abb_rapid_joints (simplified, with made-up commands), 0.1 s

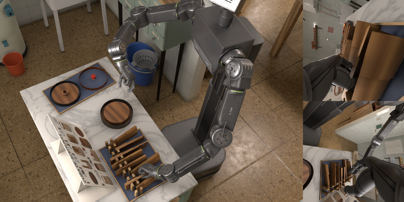R joints 62 36 -65 95 98 -68 -97, 514 -45 331, 43 29 -85, -68 73 -9, 38, tips 13 14 105, 20 64 105, 5 65 105, -8 34 55, -18 33 50. L joints 26 38 -40 49 117 -40 -137, 554 323 58, 56 4 -83, -16 99 -6, 4, tips 13 -31 104, 20 -48 105, 6 -48 105, -8 -34 54, -18 -33 48. Torso joints 922. Base. Camera 836 906 1637, -26 -52 -82, -92 38 6
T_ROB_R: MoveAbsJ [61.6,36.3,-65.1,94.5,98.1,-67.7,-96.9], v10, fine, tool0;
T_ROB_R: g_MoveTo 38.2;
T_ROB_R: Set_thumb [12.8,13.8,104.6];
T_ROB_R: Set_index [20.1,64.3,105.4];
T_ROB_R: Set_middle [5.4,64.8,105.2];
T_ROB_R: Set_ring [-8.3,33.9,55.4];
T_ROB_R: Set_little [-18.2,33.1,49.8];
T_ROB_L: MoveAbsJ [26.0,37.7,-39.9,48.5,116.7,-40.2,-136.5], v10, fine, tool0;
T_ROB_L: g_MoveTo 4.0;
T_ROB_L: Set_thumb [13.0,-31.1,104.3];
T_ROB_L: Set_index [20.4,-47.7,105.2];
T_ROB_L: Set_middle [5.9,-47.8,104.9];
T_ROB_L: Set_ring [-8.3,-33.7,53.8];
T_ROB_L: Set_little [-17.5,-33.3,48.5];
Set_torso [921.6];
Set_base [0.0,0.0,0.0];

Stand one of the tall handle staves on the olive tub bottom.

T_ROB_R: MoveAbsJ [61.7,35.8,-65.6,96.1,96.3,-66.6,-95.2], v80, fine, tool0;
T_ROB_R: g_MoveTo 37.9;
T_ROB_R: Set_thumb [12.9,13.6,104.6];
T_ROB_R: Set_index [20.2,64.4,105.5];
T_ROB_R: Set_middle [5.3,65.1,105.3];
T_ROB_R: Set_ring [-8.4,34.2,55.7];
T_ROB_R: Set_little [-17.8,33.3,49.9];
T_ROB_L: MoveAbsJ [25.3,40.0,-40.7,53.1,115.8,-39.0,-132.9], v200, fine, tool0;
T_ROB_L: g_MoveTo 0.0;
T_ROB_L: Set_thumb [21.1,-76.3,68.5];
T_ROB_L: Set_index [15.0,-23.4,90.8];
T_ROB_L: Set_middle [3.1,-24.3,89.0];
T_ROB_L: Set_ring [-8.3,-33.6,52.2];
T_ROB_L: Set_little [-17.6,-33.2,46.5];
